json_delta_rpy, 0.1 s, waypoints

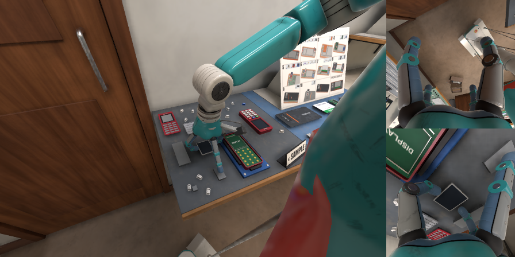R 311 -290 813, 1 0 -100, 41 91 0, 48, tips 0 -31 113, 96 0 109, 0 30 112, -95 0 109. L 452 199 1199, 0 0 -100, 0 -100 0, 126, tips 0 73 123, 73 0 123, 0 -73 123, -73 0 123. Base. Head -45 43. Camera 135 -59 1163, 52 -52 -68, -71 -71 0

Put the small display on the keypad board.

{"right": {"position": {"x": -0.2, "y": 0.3, "z": -2.5}, "grip": 0.37, "thumb": {"thumb_x": 0.0, "thumb_y": -0.1, "thumb_z": 0.5}, "index": {"index_x": -3.3, "index_y": 0.0, "index_z": 3.2}, "middle": {"middle_x": 0.0, "middle_y": -0.5, "middle_z": -0.1}, "ring": {"ring_x": 2.8, "ring_y": 0.0, "ring_z": 2.8}}, "left": {"position": {"x": 0.2, "y": 0.0, "z": 0.3}, "rotation": {"roll": 0.1, "pitch": -0.1, "yaw": 0.0}}, "head": {"pan": 0.3, "tilt": -0.1}}
